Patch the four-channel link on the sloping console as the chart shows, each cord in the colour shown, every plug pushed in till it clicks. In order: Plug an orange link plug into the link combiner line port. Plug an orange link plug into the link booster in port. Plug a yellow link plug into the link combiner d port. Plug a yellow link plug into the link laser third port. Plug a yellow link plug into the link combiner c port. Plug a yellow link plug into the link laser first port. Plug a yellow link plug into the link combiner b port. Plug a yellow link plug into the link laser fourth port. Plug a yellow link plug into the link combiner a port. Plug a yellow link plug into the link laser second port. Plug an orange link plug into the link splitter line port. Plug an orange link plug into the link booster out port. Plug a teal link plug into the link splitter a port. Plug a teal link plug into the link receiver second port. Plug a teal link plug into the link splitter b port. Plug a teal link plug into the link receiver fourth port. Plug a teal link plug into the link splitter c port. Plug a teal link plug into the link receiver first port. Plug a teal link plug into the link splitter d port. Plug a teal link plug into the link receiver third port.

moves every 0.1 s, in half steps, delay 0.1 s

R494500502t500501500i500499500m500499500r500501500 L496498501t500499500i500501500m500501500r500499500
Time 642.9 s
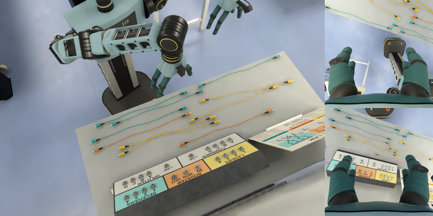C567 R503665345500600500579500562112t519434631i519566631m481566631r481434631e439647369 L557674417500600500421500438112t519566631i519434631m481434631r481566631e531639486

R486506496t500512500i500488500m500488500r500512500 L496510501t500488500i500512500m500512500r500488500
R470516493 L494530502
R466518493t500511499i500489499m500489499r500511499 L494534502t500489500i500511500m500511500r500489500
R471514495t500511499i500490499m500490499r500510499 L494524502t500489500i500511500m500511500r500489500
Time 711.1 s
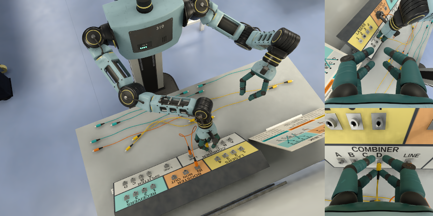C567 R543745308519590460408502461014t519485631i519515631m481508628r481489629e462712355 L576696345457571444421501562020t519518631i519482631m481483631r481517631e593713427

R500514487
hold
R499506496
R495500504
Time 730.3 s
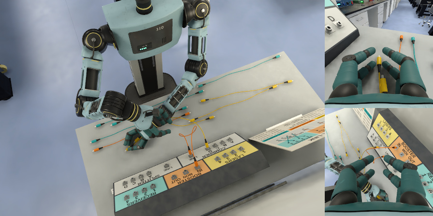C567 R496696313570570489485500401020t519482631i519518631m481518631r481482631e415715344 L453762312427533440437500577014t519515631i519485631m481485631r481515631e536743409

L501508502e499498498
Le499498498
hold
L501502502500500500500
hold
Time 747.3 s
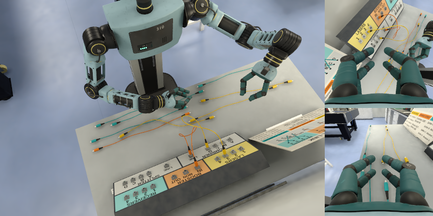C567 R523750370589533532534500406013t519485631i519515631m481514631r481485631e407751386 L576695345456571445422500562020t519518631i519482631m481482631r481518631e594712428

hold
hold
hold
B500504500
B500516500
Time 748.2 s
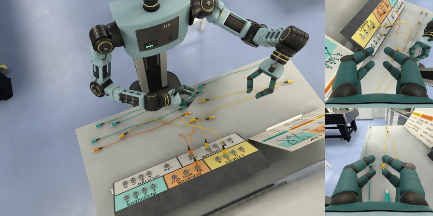C567 R532750373589533532534500406013t519485631i519515631m481514631r481485631e417751390 L586695349456571445422500562020t519518631i519482631m481482631r481518631e604712432

B500512500
hold
hold
hold
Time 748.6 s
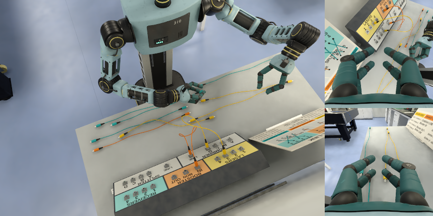C567 R540750377589534531533500406013t519485631i519515631m481514631r481485631e423751392 L594696352456570444422500562020t519518631i519482631m481482631r481518631e610712434

hold
hold
hold
hold
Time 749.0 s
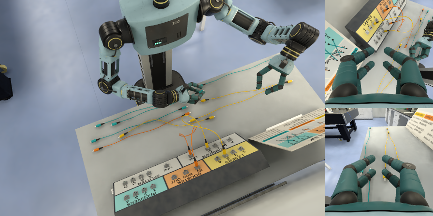C567 R539750376589533532534500406013t519485631i519515631m481514631r481485631e424751392 L593696352456570444422500562020t519518631i519482631m481482631r481518631e610712435

hold
L497498503
hold
hold
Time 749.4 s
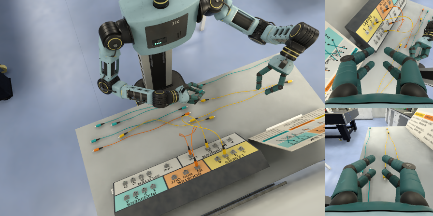C567 R539750376589533532534500406013t519485631i519515631m481514631r481485631e424751392 L593696351456571445422500562020t519518631i519482631m481482631r481518631e610712435

hold
R506504485
R514510466
R528518433501500497500
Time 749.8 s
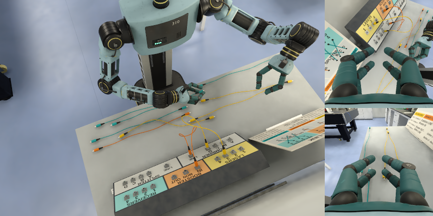C567 R539750376589533532534500406013t519485631i519515631m481514631r481485631e424751392 L593695352456571445422500562020t519518631i519482631m481482631r481518631e610712435

R537522405
R544524388
R544524383
R537520398
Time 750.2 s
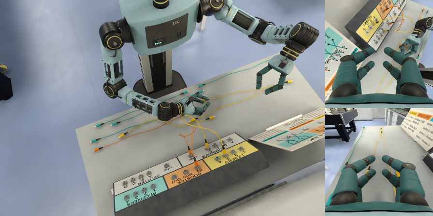C567 R546754360589532533534500406013t519485631i519515631m481514631r481485631e432750385 L593696352456571445422500562020t519518631i519482631m481482631r481518631e610712435

R528514423
R516508454
hold
hold
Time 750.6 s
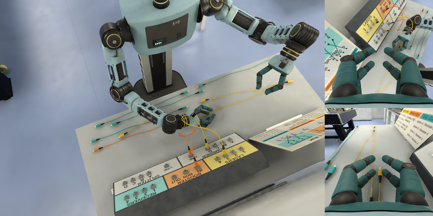C567 R550757348589532533534500406013t519485631i519515631m481514631r481485631e442747378 L593696352456571445422500562020t519518631i519482631m481482631r481518631e610712435

hold
hold
R509510501498504501500
R518520504499506503500
R518528504
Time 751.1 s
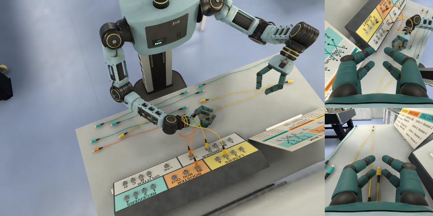C567 R551757348589532531533500406013t519485631i519515631m481514631r481485631e442747378 L593696352456571445422500562020t519518631i519482631m481482631r481518631e610712435

R511528502
R504520492
R502510487
R496500489
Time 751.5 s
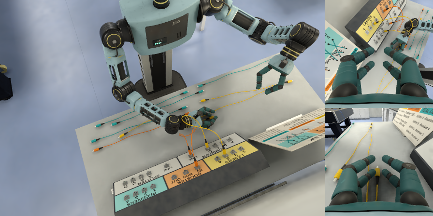C567 R554761348590533530531500405013t519485631i519515631m481514631r481485631e444747379 L593696352456571445422500562020t519518631i519482631m481482631r481518631e610712435

R490494497
R483488500
R478484499
R482484498
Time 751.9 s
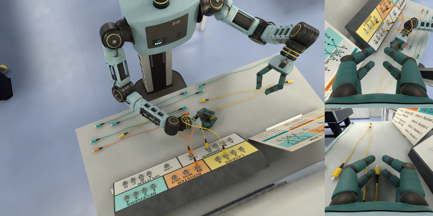C567 R553762346590533529531500405013t519485631i519515631m481514631r481484631e444747378 L593696352456571445422500562020t519518631i519482631m481482631r481518631e610712435

hold
hold
R496498501
hold
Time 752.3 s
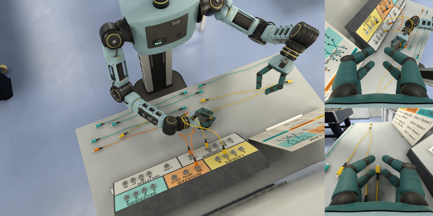C567 R551760346590533529531500405013t519485631i519515631m481514631r481484631e442747378 L593695352456571445422500562020t519518631i519482631m481482631r481518631e610712435

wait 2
R499502503499500498500
R499506504
R499512504
R499518504
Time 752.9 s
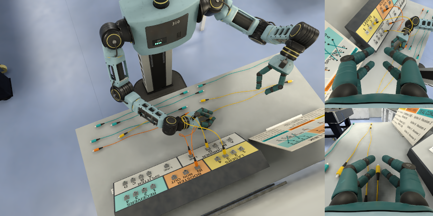C567 R551760346590533529531500405013t519485631i519515631m481514631r481484631e442747379 L593696352456571445422500562020t519518631i519482631m481482631r481518631e610712435

R499520503
R499518503
R496512501
hold
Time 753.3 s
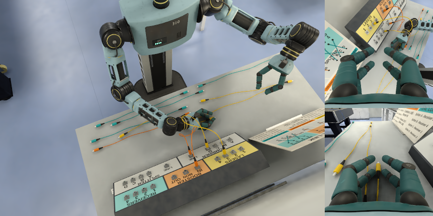C567 R551763346590533529531500405013t519485631i519515631m481514631r481484631e443748379 L593696352456571445422500562020t519518631i519482631m481482631r481518631e610712435

hold
hold
Rm500501500
R498502501500498500500r500501501
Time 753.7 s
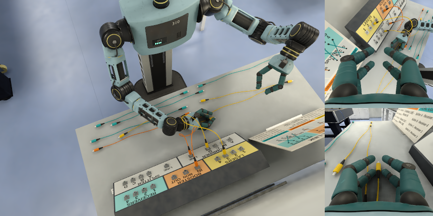C567 R551764346590532529531500405013t519485631i519515631m481515631r481485631e443748380 L593695352456571445422500562020t519518631i519482631m481482631r481518631e610712435

Rm500499500
Rm500484493r500516493
Rr500515493
hold
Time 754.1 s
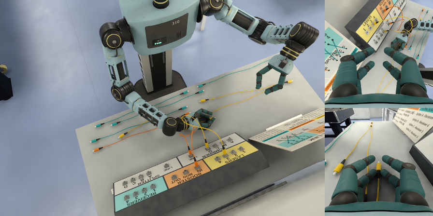C567 R551764346590532530532500405013t519485631i519515631m481512630r481487631e443748379 L592695352456571445422500562020t519518631i519482631m481482631r481518631e610712435

Rm500491496
Rr500510496
hold
Rr499510496
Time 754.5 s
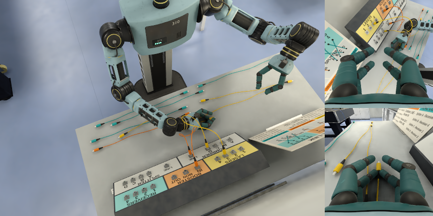C567 R551764346590532530532500405013t519485631i519515631m481509629r481490629e443748379 L593695352456571445422500562020t519518631i519482631m481482631r481518631e610712435

Rr499510496
Rr499510496
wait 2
R498482501
R496464506500498500500
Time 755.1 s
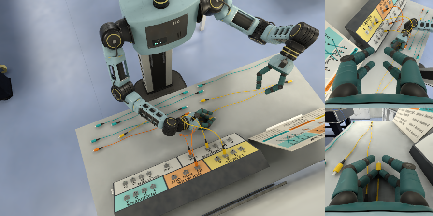C567 R551764346590532530532500405013t519485631i519515631m481509629r481490629e443748379 L593695352456571445422500562020t519518631i519482631m481482631r481518631e610712435

R485448535500490500500
R469444570500482500500
R456448604500474500500
R449448621499470503500
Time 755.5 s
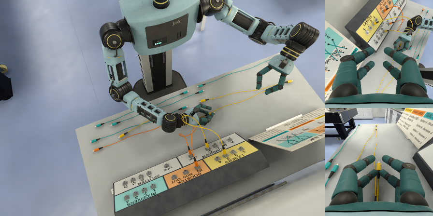C567 R549757351588533534536500407013t519485631i519515631m481509629r481490629e440748379 L593696352456571445422500562020t519518631i519482631m481482631r481518631e610712435

R449428615498474505500
R453402597497480510500
R462374568496490514500
R469356545493500517500
